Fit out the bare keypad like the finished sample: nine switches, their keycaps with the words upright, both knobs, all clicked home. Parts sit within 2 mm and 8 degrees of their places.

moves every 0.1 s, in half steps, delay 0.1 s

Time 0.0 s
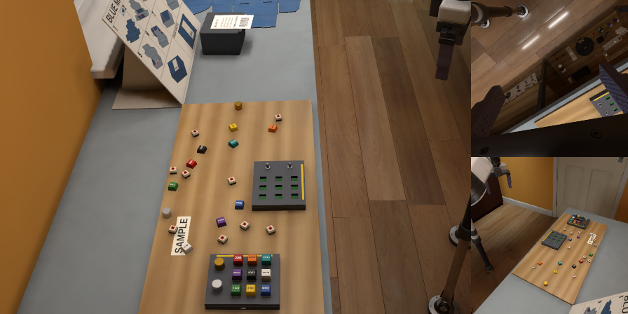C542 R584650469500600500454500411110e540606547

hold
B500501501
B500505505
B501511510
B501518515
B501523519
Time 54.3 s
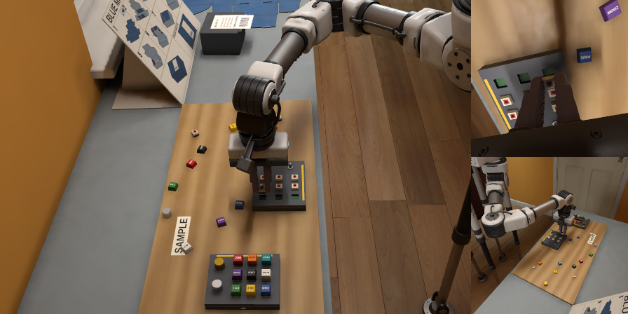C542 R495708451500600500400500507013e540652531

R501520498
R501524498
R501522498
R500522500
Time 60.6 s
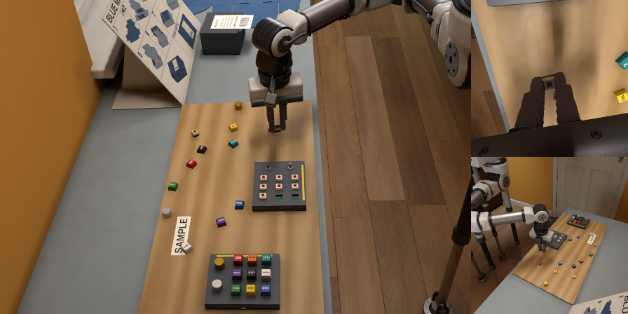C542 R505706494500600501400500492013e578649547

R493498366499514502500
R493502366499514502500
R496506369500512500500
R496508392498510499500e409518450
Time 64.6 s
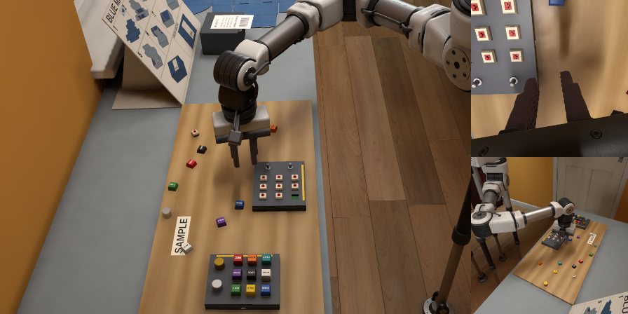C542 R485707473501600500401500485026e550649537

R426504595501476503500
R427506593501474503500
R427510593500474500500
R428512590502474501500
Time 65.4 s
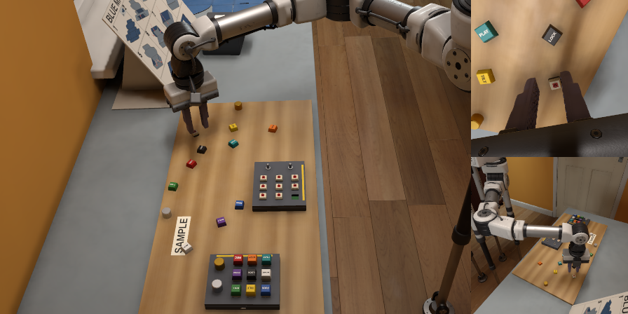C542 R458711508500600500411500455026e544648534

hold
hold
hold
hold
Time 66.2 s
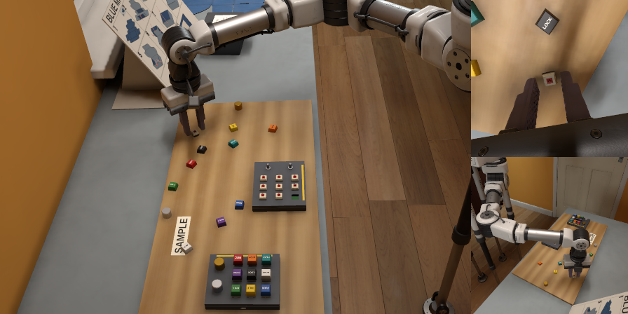C542 R456715510500600500412500452026e544650533

hold
hold
hold
R500500500500500500473
hold
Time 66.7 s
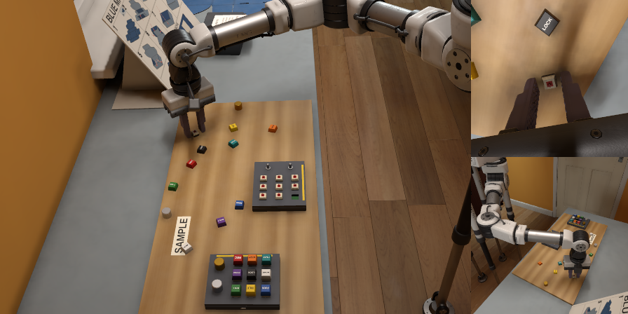C542 R456716510500600500412500452026e544651533

hold
hold
hold
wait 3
R500488500
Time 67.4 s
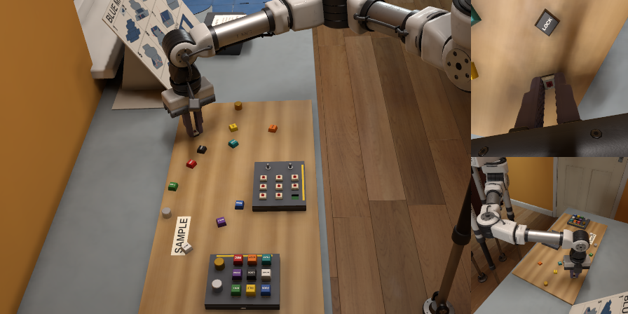C542 R456716510500600500412500452013e544651533

R503476495500502500500
R521464475500508500500
R546464451498514499500
R568468426498520499500
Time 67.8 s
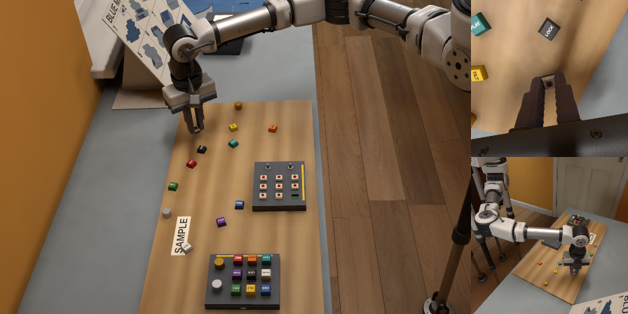C542 R458711507500600501410500455013e544649534

R582476411498524499500
R589484401500526500500
R592490400498526499500
R591494402499526497500
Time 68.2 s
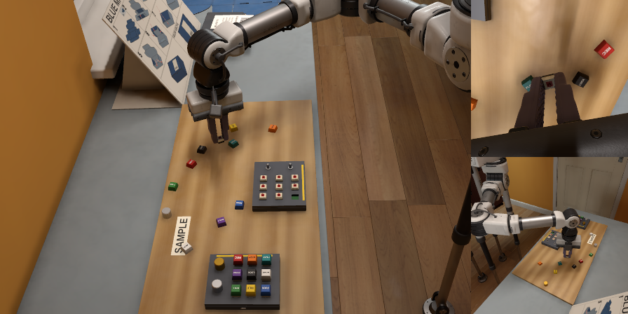C542 R475706489499600501404499470013e551648538

R591496402499526497500e507512503
R590498399499526497500
R590500399498526499500
R592502400500526500500
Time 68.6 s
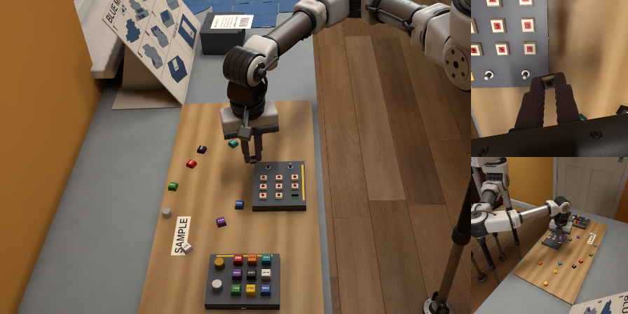C542 R493706470500600500401500488013e553649539

R589504403500526500500
R574508420499522497500
R554512442499516497500
R528508469
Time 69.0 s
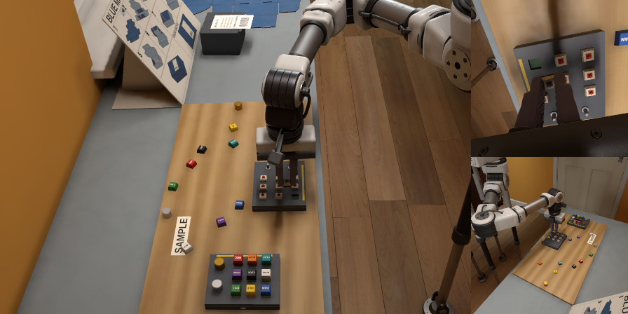C542 R509707453500600501400500504013e547650536

R511502487
R501500498
hold
hold
R500512500500502500500e504514502
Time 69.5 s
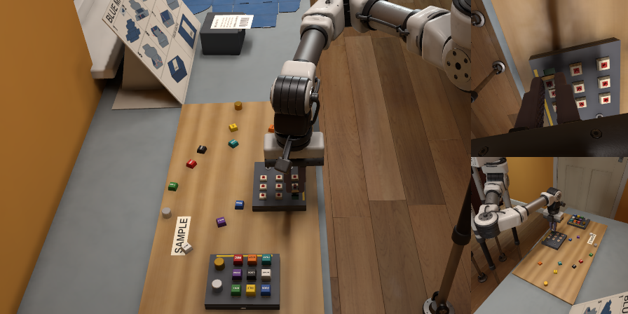C542 R512708450500600500400500506013e545651534

R499522502
R499526502500502500500
R498522499
R500522500
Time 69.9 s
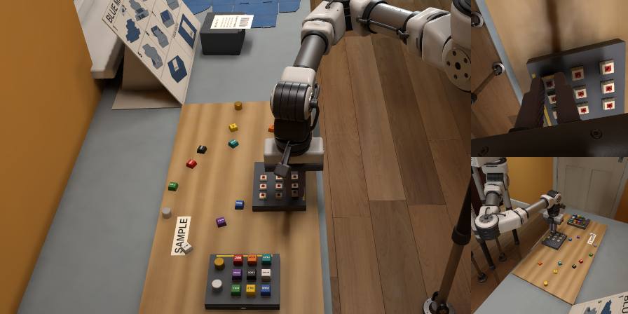C542 R512711450500600500400500507013e546654534

R500524500
R500520500
hold
R501508498
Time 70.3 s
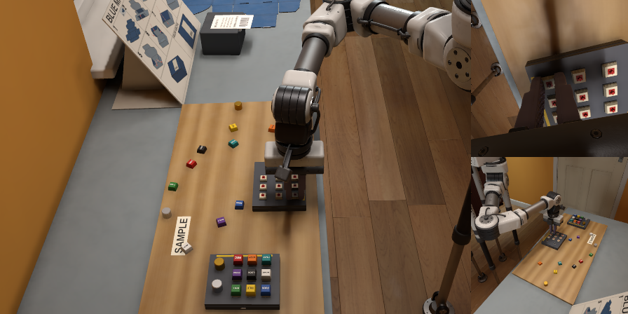C542 R512713450500600500400500507013e546655534

R501498498
R501494498
hold
hold
hold
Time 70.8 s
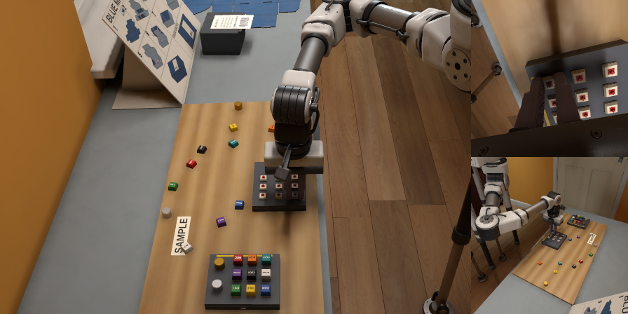C542 R512713450500600500400500507013e546654534

R501498498500500500510
R498498499500500500509
hold
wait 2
R500498500
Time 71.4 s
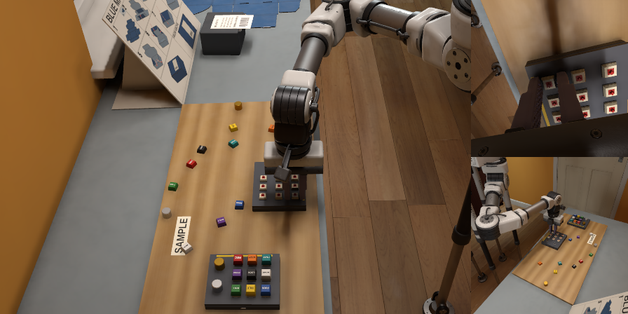C542 R512713450500600500400500507023e546654534

R500488500
R495474502500504500504
R464472510500528500500
R430480517500556500500
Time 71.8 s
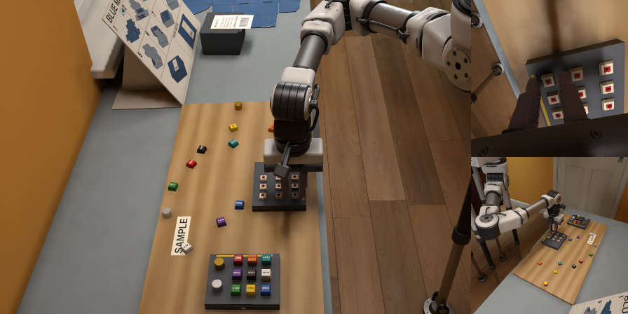C542 R511710450500600500400500508022e545653534

R397490526500578500500e478506485
R382494530500590500500e472510480
R374500533500596500500
R374502533499598502500
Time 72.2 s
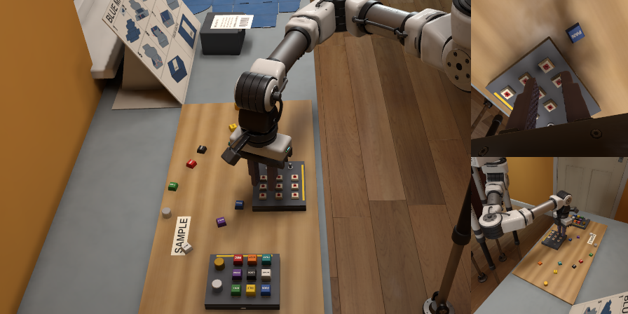C542 R493707455501600500415500553026e541653531

R371506534501598503500
R371508534502596501500
R372514532502596501500
R379518531501594503500
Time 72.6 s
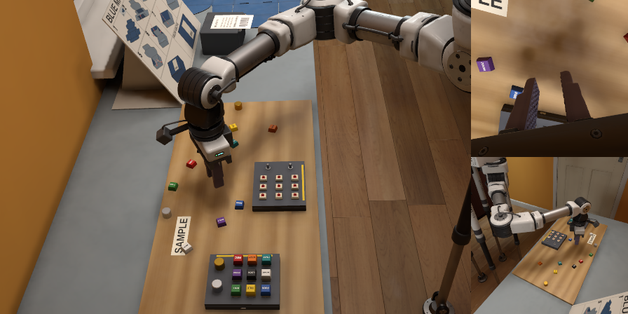C542 R468708461501600500467500594026e533653524

R403524527501578503500
R431526518501558503500
R464520510502532501500
hold
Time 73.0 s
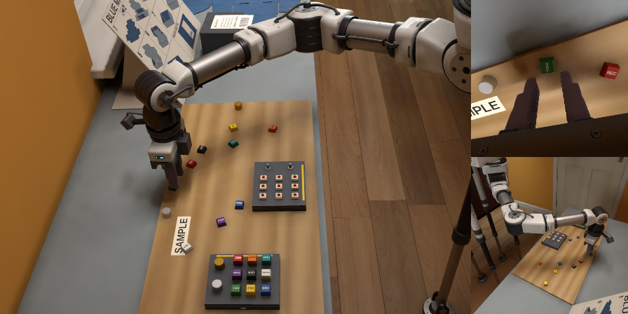C542 R448712466501600500521500598026e524654515

hold
R500500500499500502500
hold
R500508500
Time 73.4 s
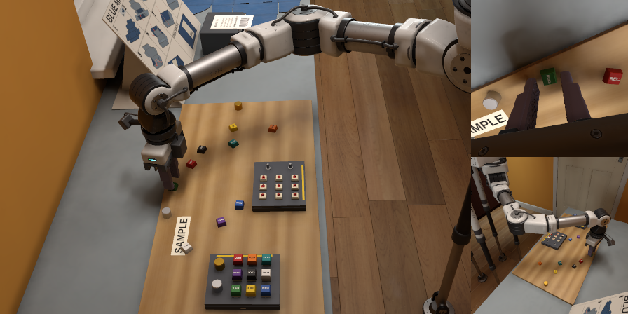C542 R446713466500600500526500597026e523655514

R501520498
R501524498e502520496
R501518498
R500508500
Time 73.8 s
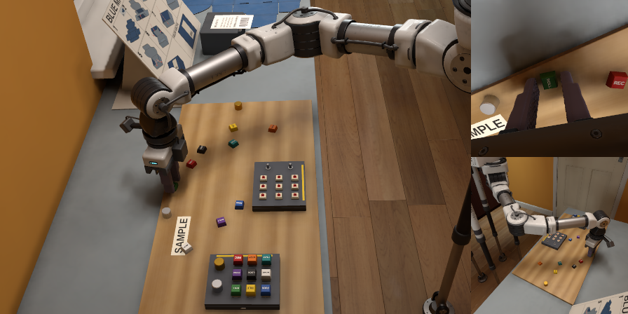C542 R446716466500600500526500597026e524657514

hold
R500500500500500500473
hold
hold
hold
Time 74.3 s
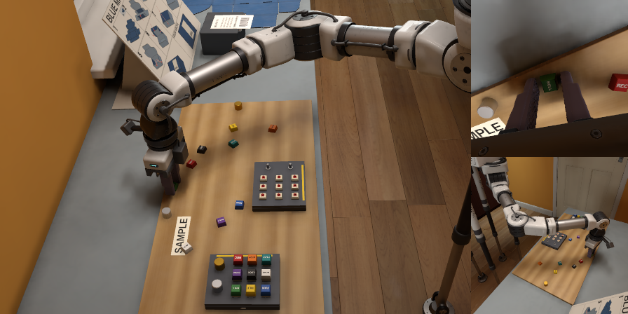C542 R446717466500600500526500597026e524658514

hold
hold
R500496500
R500484500
R511470501500484500500
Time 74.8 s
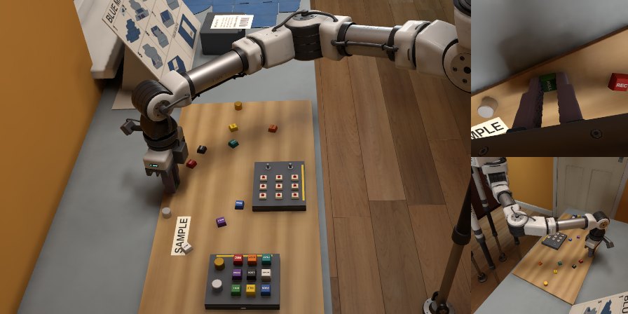C542 R446717466500600500526500597017e524658514

R531462499500458500500
R559464497500432500500
R581472497500414500500
R593480496500406500500
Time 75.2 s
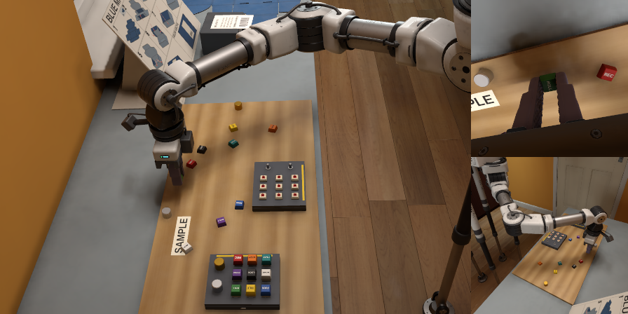C542 R452710466500600500501500600017e527654518

R597486496500402500500
R598492494501402498500
R600496495499402497500e550502539
R600500495499402497500
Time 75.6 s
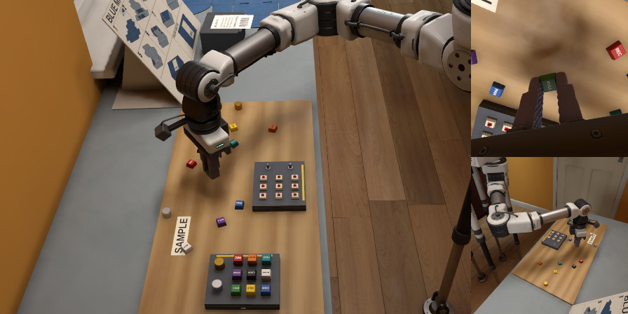C542 R471707465499600500440499580017e537652528

R599502496499402497500
R588506496501412498500
R569510495501430498500
R544510497500456500500
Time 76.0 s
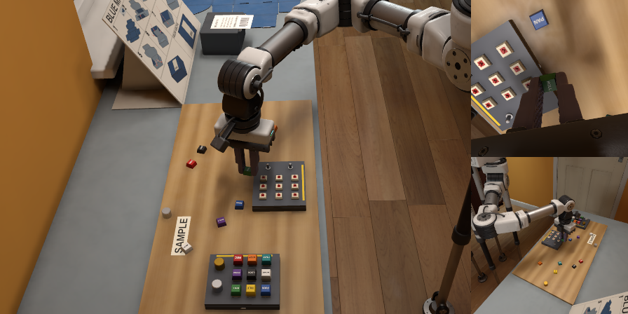C542 R490708465500600500404500526017e547652536

R520506501498480499500
hold
hold
hold
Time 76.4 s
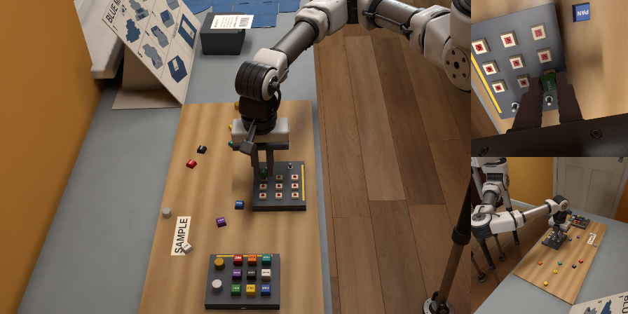C542 R496709464500600500400500507017e551652537

R500508500
R498516499
R498520499
R500518500
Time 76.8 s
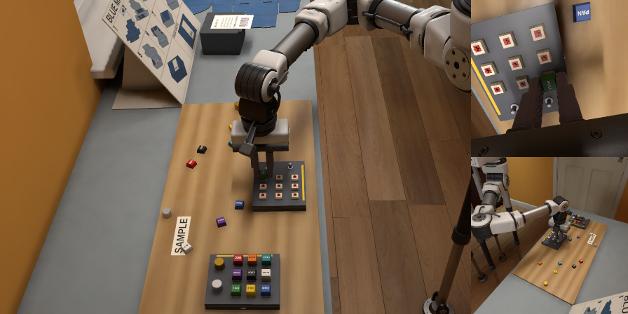C542 R496710464500600500400500507017e551652537

R500516500
R500512500
R500504500
R500498500
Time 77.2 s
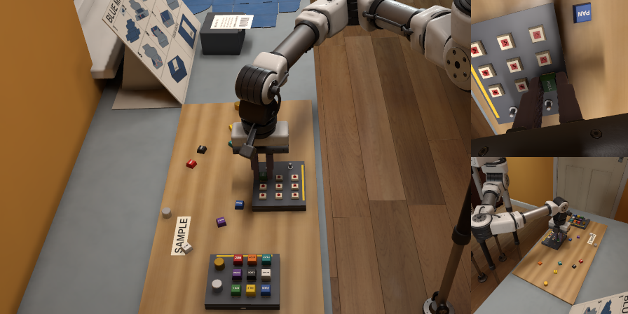C542 R496711464500600500400500507017e550653537

R500496500
hold
hold
R500498500502500501510
R500500500502500501506
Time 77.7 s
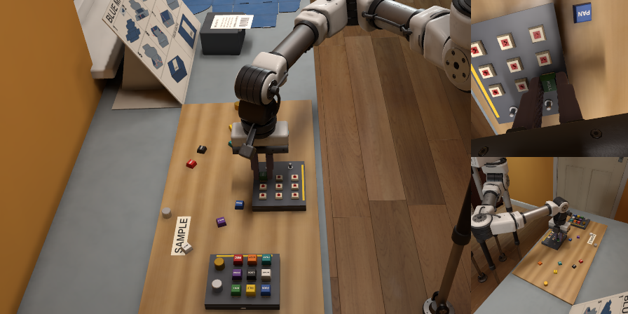C542 R496711464500600500400500507017e550652537

hold
R500498500
R500486500e500502500
R495474496500504500504
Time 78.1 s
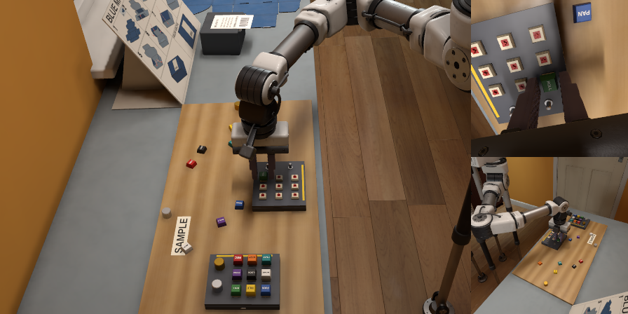C542 R496711464500600500400500507023e550652537

R478472476498532499500
R458480453500564500500
R440492431500590500500
R429502422500602500500
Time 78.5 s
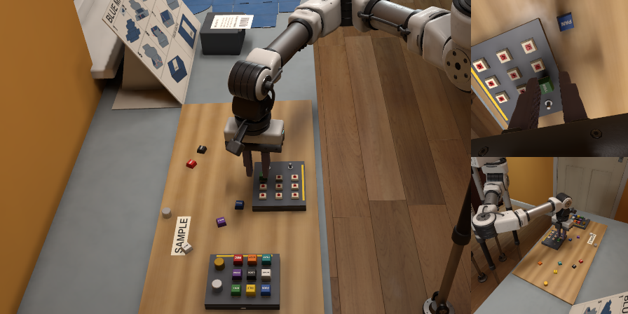C542 R492706460500600500404500527023e545651534

R426514418500610500500
R429524422500608500500e426526423
R447534439500590500500
R465538461499568502500
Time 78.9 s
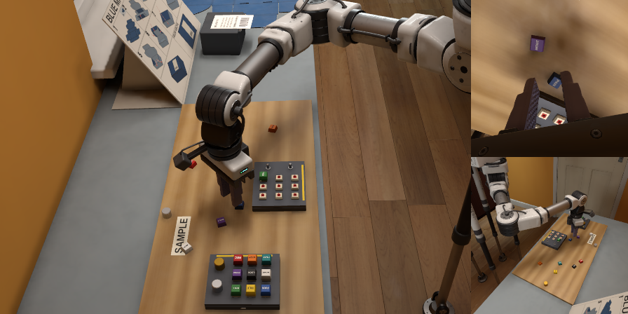C542 R478708444500600500446500584027e528654520

R484528483501538503500
hold
hold
hold
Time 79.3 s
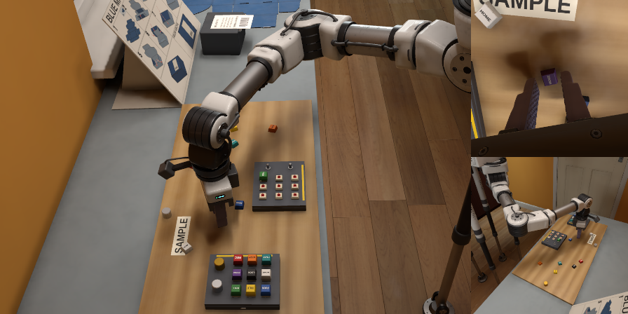C542 R473713439500600500475500597027e524657514

hold
hold
R499500502
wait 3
R502514501
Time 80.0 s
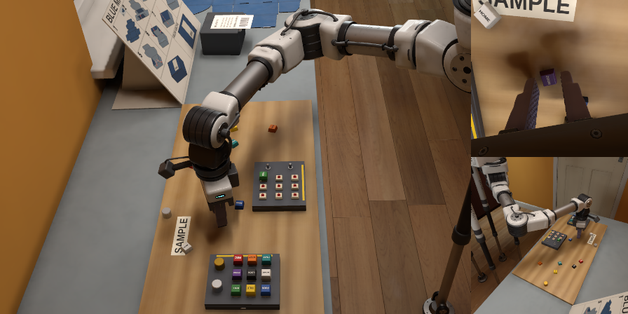C542 R473713439500600500475500597027e524657514

R502524501
R501524498
R500512500
R500504500
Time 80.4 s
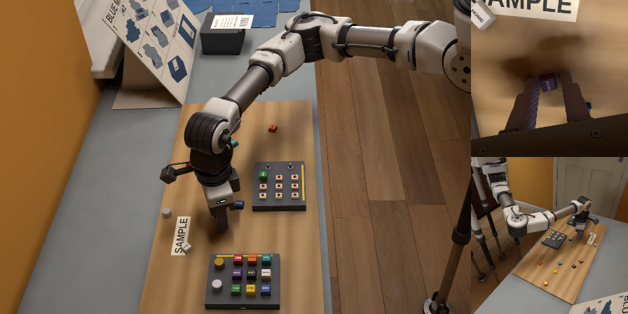C542 R473717439500600500475500597027e525659514

R500502500500500500473
hold
R500500500
hold
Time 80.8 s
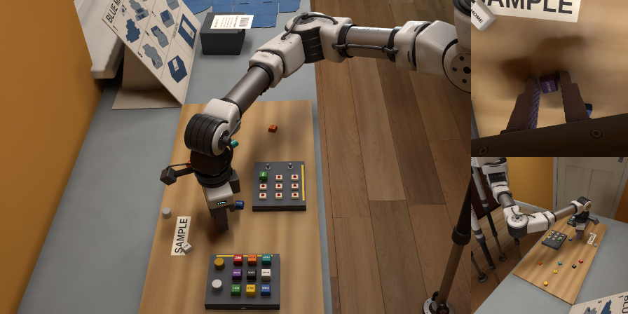C542 R473717439500600500475500597018e525659514

hold
hold
R500498500
R500488500
R504476502500494500500
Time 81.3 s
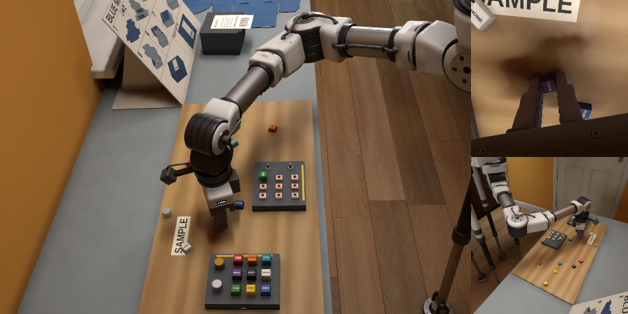C542 R473717439500600500475500597017e525659514

R521458517500468500500
R544448534498436499500
R570452558498410499500e556474564
R590468572500398500500e578482577
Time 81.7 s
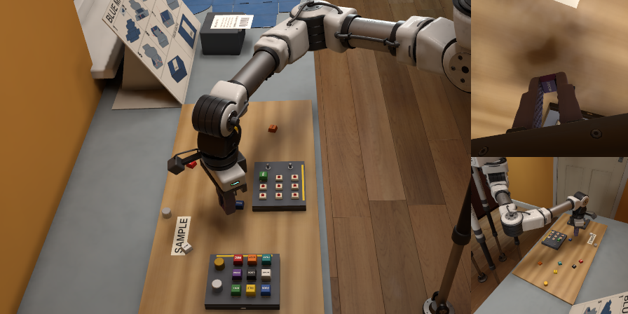C542 R479709444500600500448500585017e527655519

R602484580500392500500e596490581
R602494580501392498500
R584506565501410498500
R560512546501434498500
